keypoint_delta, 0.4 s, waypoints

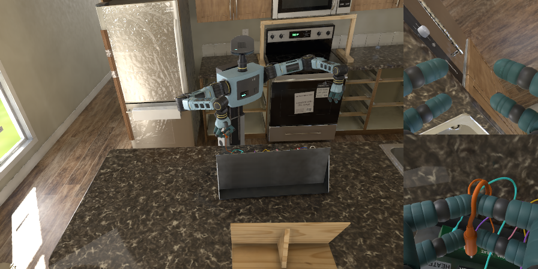R 53 932 1409, 5 100 2, 91 -5 42, 0, tips 19 -3 107, 19 6 109, -19 10 108, -19 -11 108. L 802 927 1724, -1 100 0, 63 0 78, 35, tips 19 26 110, 19 -26 110, -19 -25 110, -19 26 111. Base. Camera 1146, -5 54 84, 100 8 0

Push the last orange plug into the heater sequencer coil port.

R513531419484499485496501469t500512489i500480479m500481482r500519482 L500500500497500497503500504t500500501i500501500m500499500r500500500 B500500500
